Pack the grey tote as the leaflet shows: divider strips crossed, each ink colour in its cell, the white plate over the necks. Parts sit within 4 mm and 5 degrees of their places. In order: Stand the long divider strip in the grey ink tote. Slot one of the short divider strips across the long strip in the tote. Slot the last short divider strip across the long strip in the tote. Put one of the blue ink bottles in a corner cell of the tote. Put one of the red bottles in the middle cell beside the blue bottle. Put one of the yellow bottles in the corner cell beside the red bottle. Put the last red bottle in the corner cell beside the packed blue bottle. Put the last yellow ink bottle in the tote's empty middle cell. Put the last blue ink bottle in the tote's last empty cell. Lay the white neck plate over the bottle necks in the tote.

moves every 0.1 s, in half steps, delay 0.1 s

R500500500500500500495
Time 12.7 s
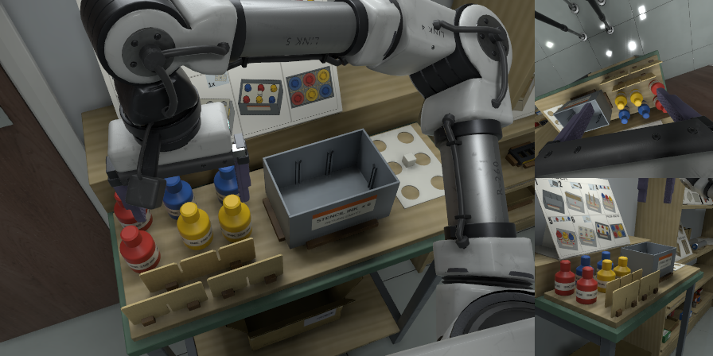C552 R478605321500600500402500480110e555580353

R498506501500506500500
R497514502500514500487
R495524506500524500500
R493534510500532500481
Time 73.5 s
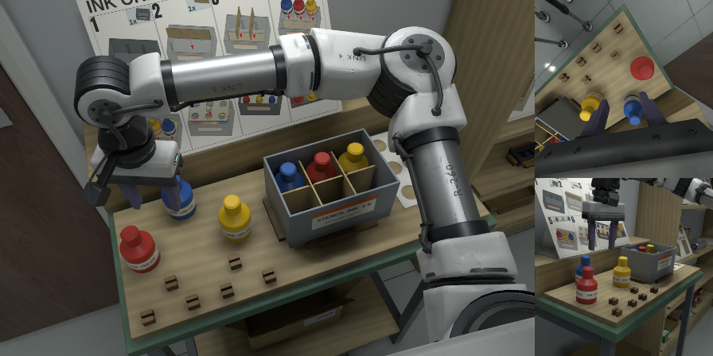C552 R452641344500600500401500510053e543588356

R438526474500500500500
R468534487
R489526496
R497512500
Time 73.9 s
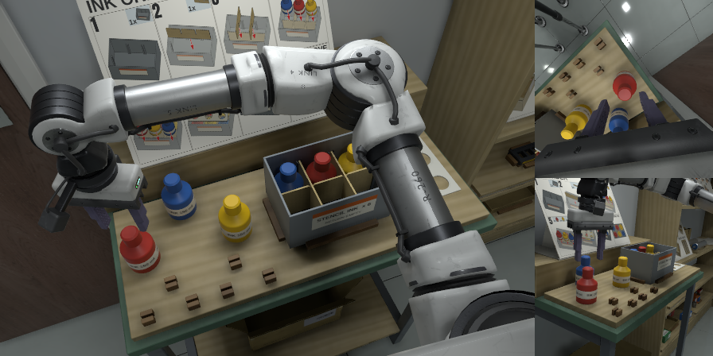C552 R441647339501600500401501510053e529591354

hold
hold
hold
R500508500500500500497
R500520500500500500492
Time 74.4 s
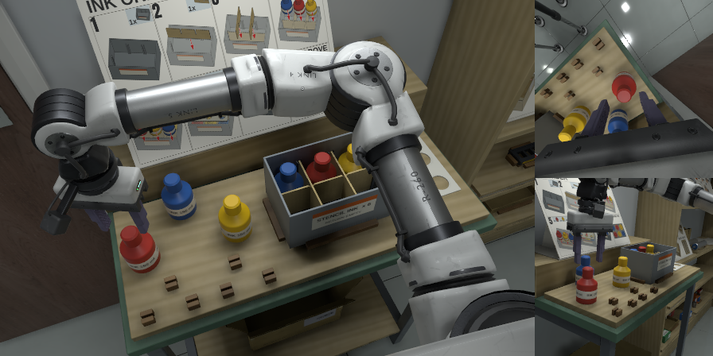C552 R440648339500600500401500510053e529592354

R500534500
R500542500500500500489
R500536500
R500524500
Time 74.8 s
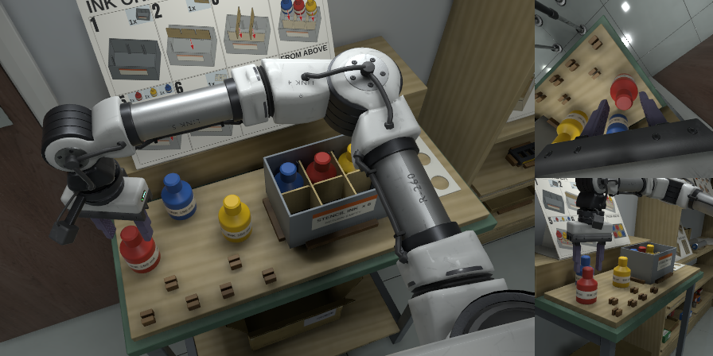C552 R440654339500600500401500510053e529594355

R502512499
hold
hold
R500500500500500500460
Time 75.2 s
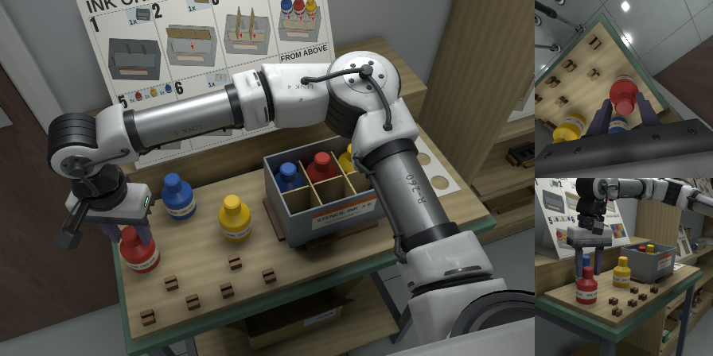C552 R441657339500600500401500510042e529596355

R500500500500500500460
R500500500500500500470
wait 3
R500486500
R500470500
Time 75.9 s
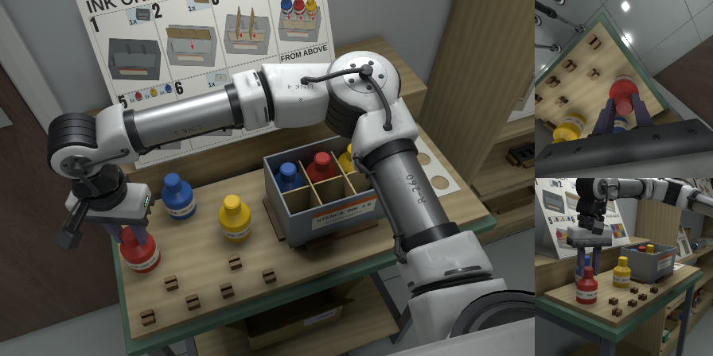C552 R441657339500600500401500510029e529596355

R507440502
R518416504
R538402507
R558406511
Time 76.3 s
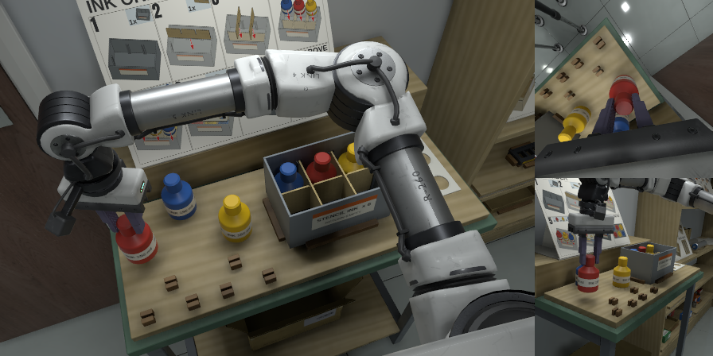C552 R442646340500600500401500510029e531591354

R579422516
R596440521
R605460524
R612476524e611490495
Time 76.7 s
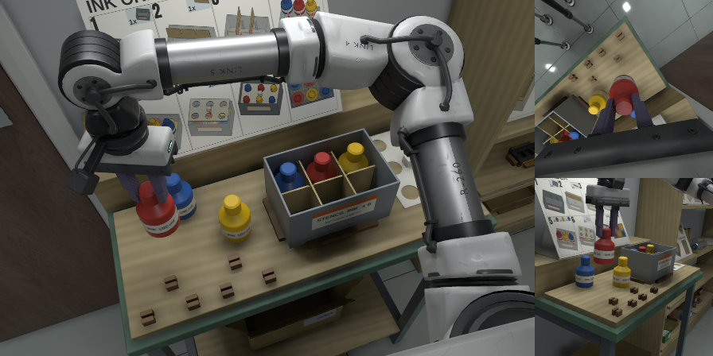C552 R457630343500600501401500510029e546583354

R615488524e614498490
R615496524
R615500524
R615502524
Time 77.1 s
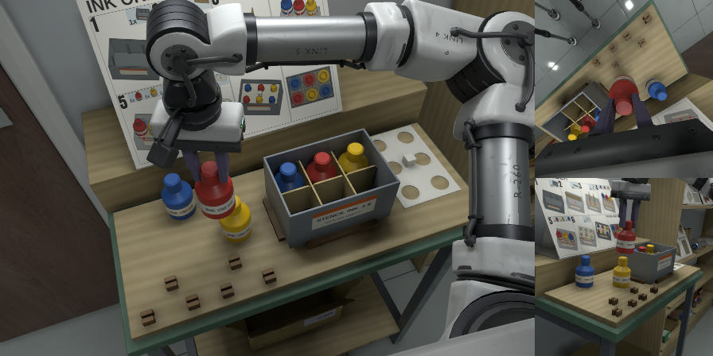C552 R481626348500600500401500510029e570583352

R613500525
R607502523
R586502518
R562504513
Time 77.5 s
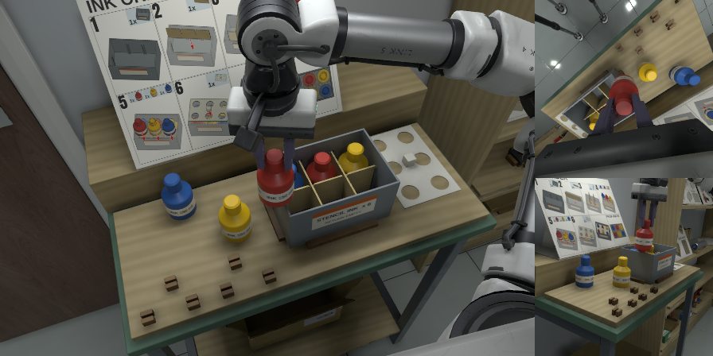C552 R504626353500600500401500510029e592588347

R532504509
R510504503
hold
R500500500
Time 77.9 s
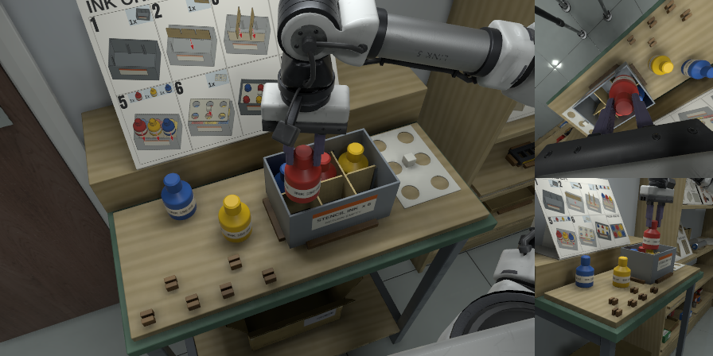C552 R512627354500600500401500510029e599590344

hold
hold
R500508500
R500516500
R502528499
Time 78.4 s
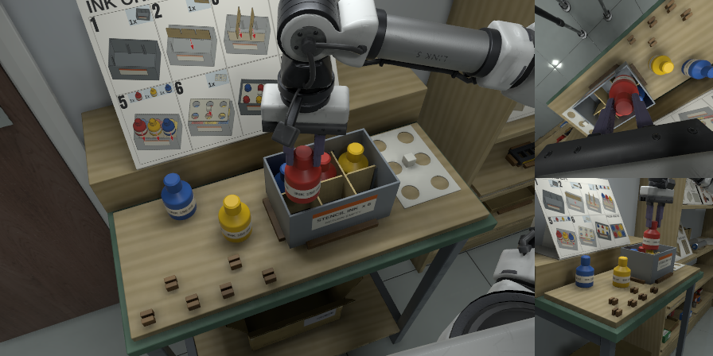C552 R512628354500600500401500510029e599591344

R502536499
R500540500
R500540500
R499540498
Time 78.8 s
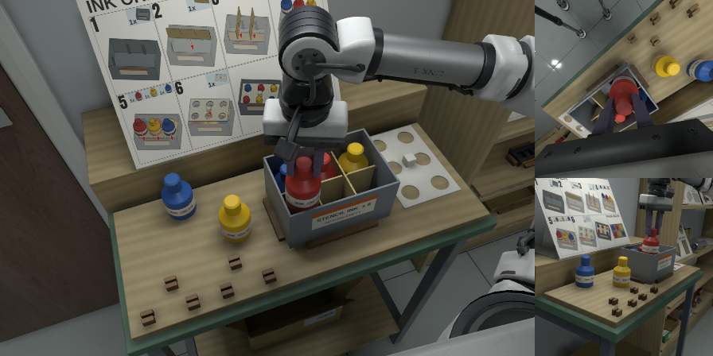C552 R512634354500600500401500510029e600594344

R500540500
R500540500
R500540500e506512501
R500540500
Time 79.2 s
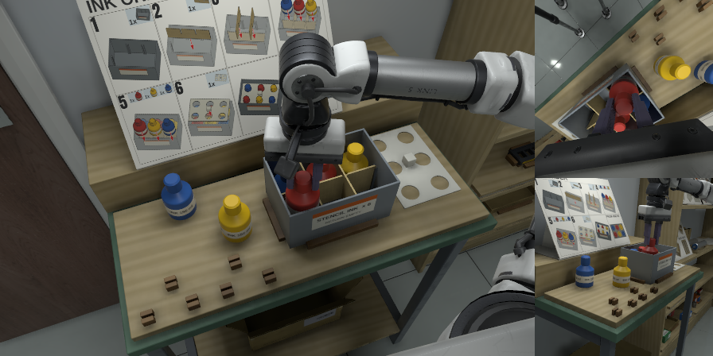C552 R512644354500600500401500510029e601599345

R500538500
R500538500
R500534500
R500526500
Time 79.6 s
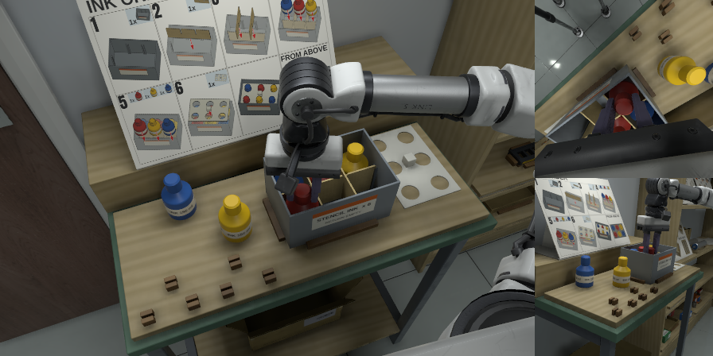C552 R512652354500600500401500510029e601602345

R500516500502500499510
R500508500502500499508
hold
hold
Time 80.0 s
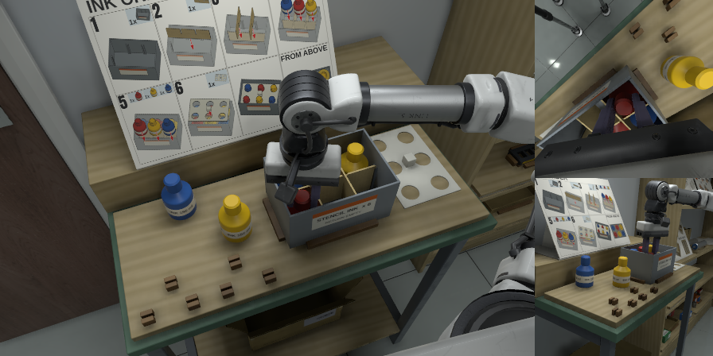C552 R512656354501600501401501510032e601603346

hold
hold
hold
hold
R500490500
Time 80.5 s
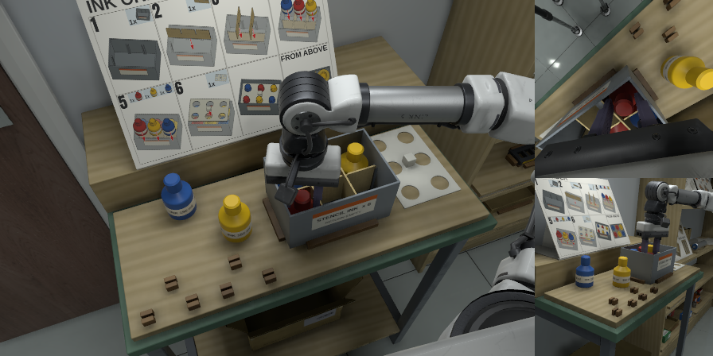C552 R512656354501600501401501510037e601603346

R502476499
R502454499
R494438499500500500505
R464440499
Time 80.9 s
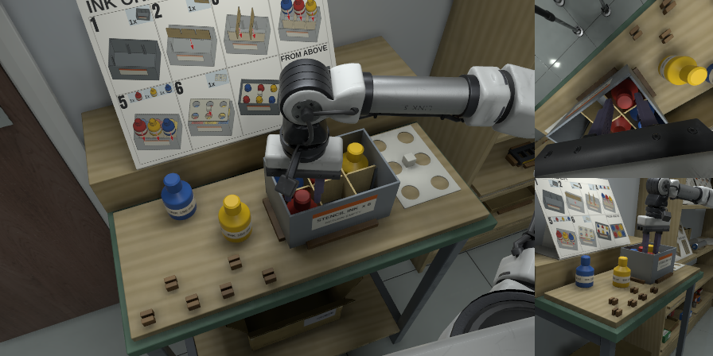C552 R512649354501600501401501510037e601601345

R434454499498500501511
R410474500
R403492500500500500512
R406508498
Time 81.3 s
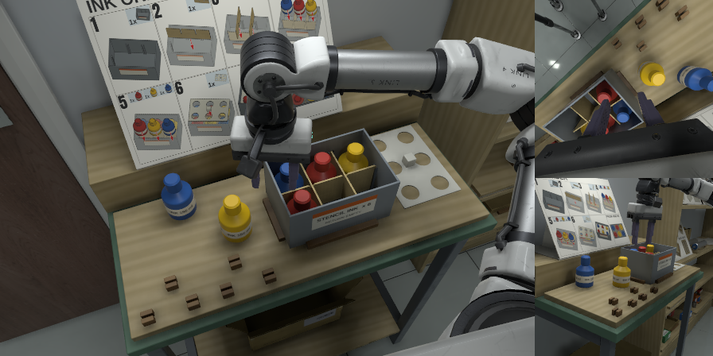C552 R498641354500600500401500510053e590595350

R416518498
R443528500
R470532500
R488522501
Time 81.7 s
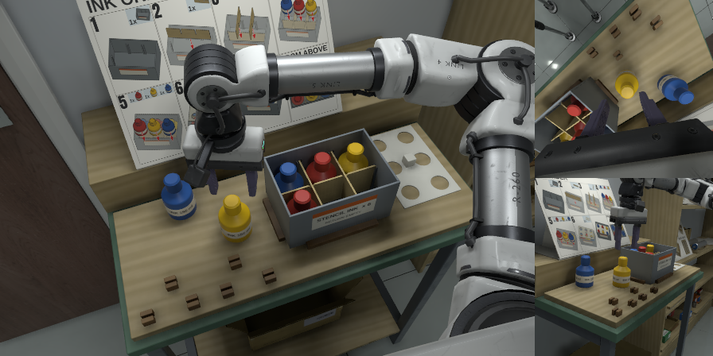C552 R483646354501600500401501510053e573594356

R497510500
hold
R500502500
hold
R500500500
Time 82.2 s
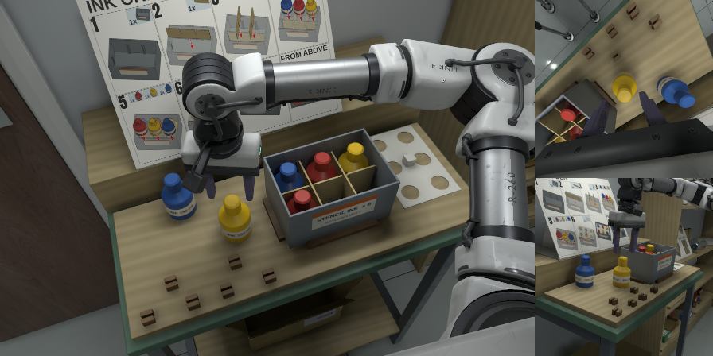C552 R482648354500600501401500510053e572595356

R500500500500502500497
R500508500
R500518500500500500500
R500532500
R500542500500500500492
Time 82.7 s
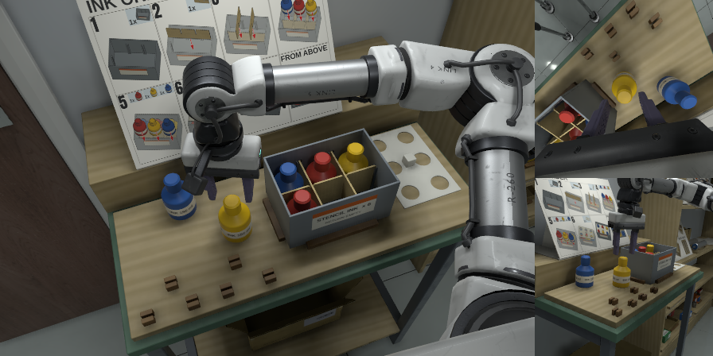C552 R482650354501600501401500511050e572596356

R500538500
R500526500
hold
hold
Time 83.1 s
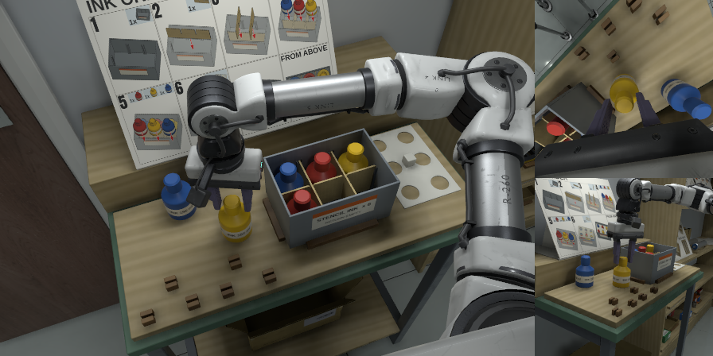C552 R482657354501600501401501511042e572600357

R500500500
R500500500500500500460
R500500500500500500460
R500500500500500500460
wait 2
R500500500500500500469
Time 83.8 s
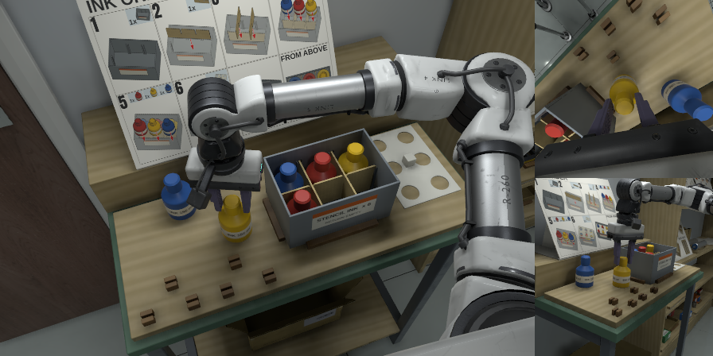C552 R482657354500600501401500511031e572600357

hold
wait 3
R500490500
R500474500
R503448500
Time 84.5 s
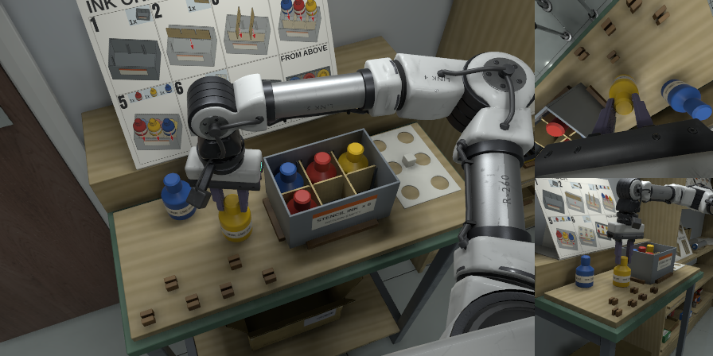C552 R482656354501600501401501511029e572600357

R506426501
R517410502
R525404504
R544408505
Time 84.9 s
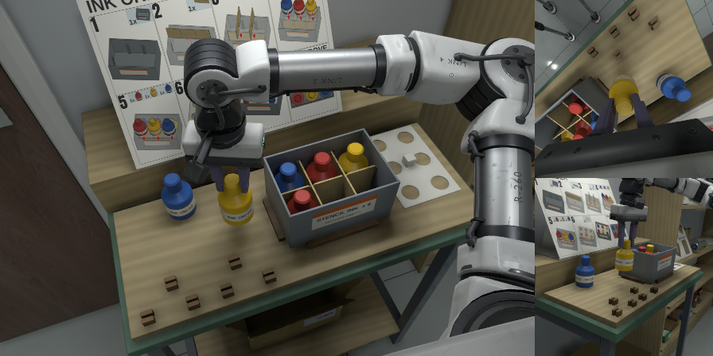C552 R484640354500600501401500511029e573593355

R560418507
R580440510
R592460514
R601482515
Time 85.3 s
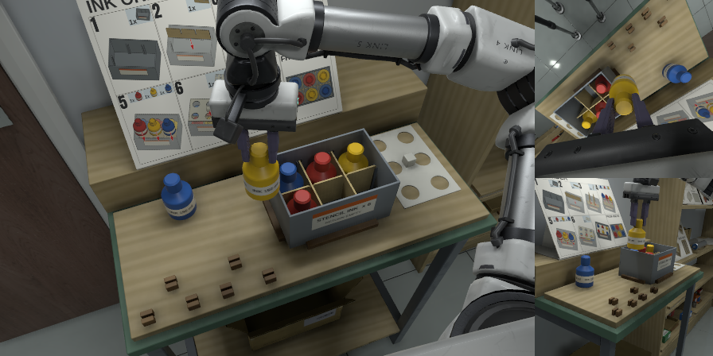C552 R498625356500600501401500511029e583587350

R602496514e592502449
R601504512e589492439
R593506511e578502444
R572510509e559516461
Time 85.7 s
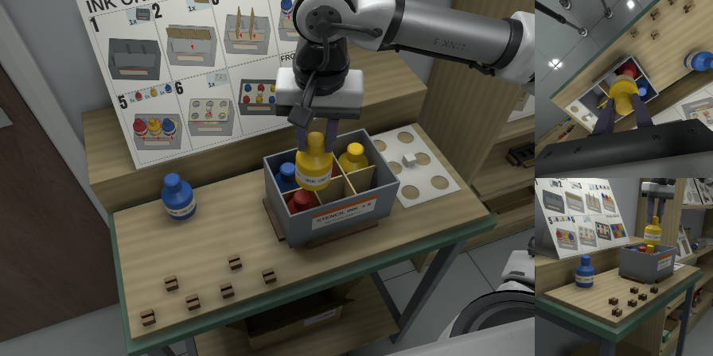C552 R519624359500600501401500511029e602588340

R548516507e538520477
R522514503e519510488
hold
R500502500
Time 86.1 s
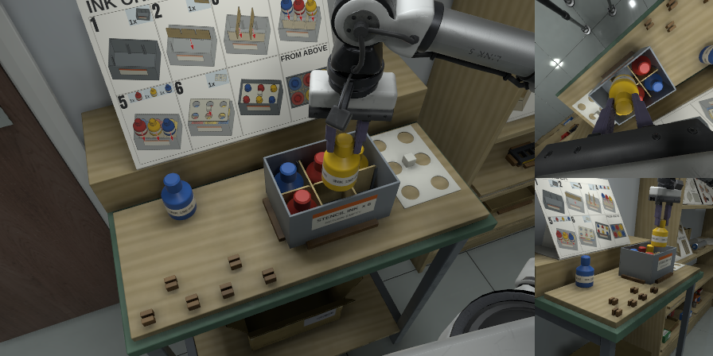C552 R528627360500600500401500511029e611591334

hold
hold
hold
R500506500
R500516500
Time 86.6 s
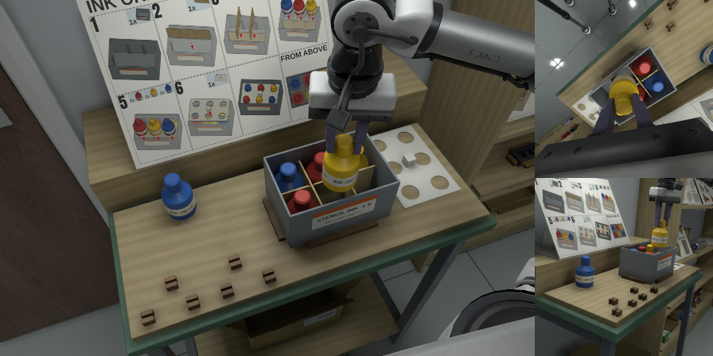C552 R528627360500600500401500511029e611591334

R500528500
R500536500
R500540500
R500540500
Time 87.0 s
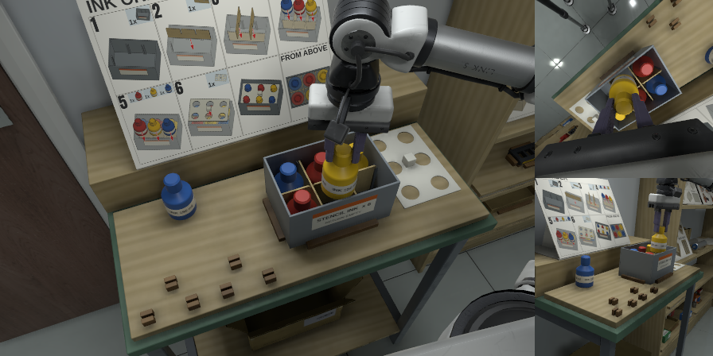C552 R528634360500600500401500511029e612594335

R500540500
R500538500
R500540500
R500540500
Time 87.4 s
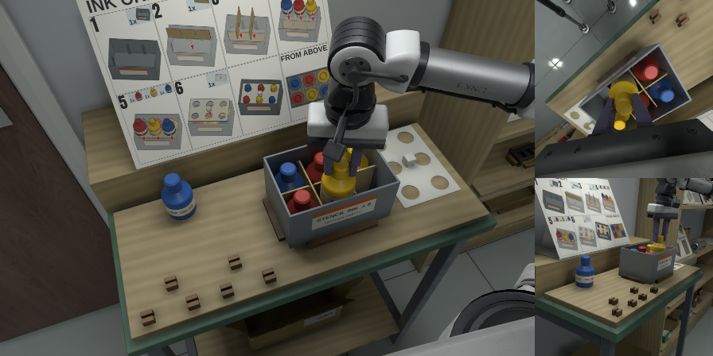C552 R528642360501600500401501511029e613598335

R500540500
R502538499
R502538499
R500534500
